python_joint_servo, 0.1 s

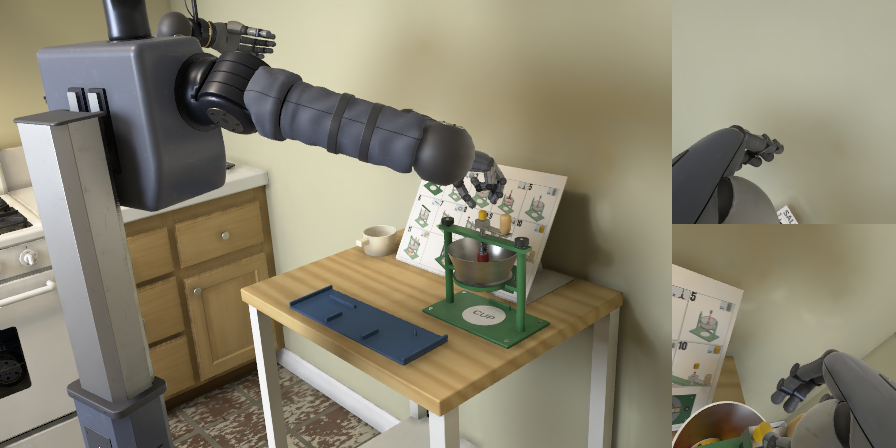R joints 43 66 -57 116 19 -92 99, 519 -419 273, 18 -16 -97, 58 -78 23, 26, tips 15 27 124, 24 68 126, 6 68 126, -10 40 66, -21 39 59. L joints 56 38 -27 139 32 -91 133, 516 115 610, 59 -79 -19, -77 -62 16, 96, tips 15 12 123, 21 -106 124, 4 -106 125, -13 -107 122, -28 -104 102. Torso joints 917. Base. Camera -670 -989 693, 74 59 -33, 60 -80 -8
right.servo_j([0.746, 1.158, -0.990, 2.024, 0.335, -1.613, 1.728])
right.gripper.move(0.026)
right.move_thumb(0.015, 0.027, 0.124)
right.move_index(0.024, 0.068, 0.126)
right.move_middle(0.006, 0.068, 0.126)
right.move_ring(-0.010, 0.040, 0.066)
right.move_little(-0.021, 0.039, 0.059)
left.servo_j([0.983, 0.655, -0.477, 2.419, 0.560, -1.581, 2.328])
left.gripper.move(0.096)
left.move_thumb(0.015, 0.012, 0.123)
left.move_index(0.021, -0.106, 0.124)
left.move_middle(0.004, -0.106, 0.125)
left.move_ring(-0.013, -0.107, 0.122)
left.move_little(-0.028, -0.104, 0.102)
torso.move(0.917)
base.move(0.000, 0.000, 0.000)

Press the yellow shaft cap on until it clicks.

right.servo_j([0.718, 1.164, -1.013, 2.071, 0.204, -1.631, 1.793])
left.servo_j([0.983, 0.654, -0.478, 2.418, 0.560, -1.580, 2.328])
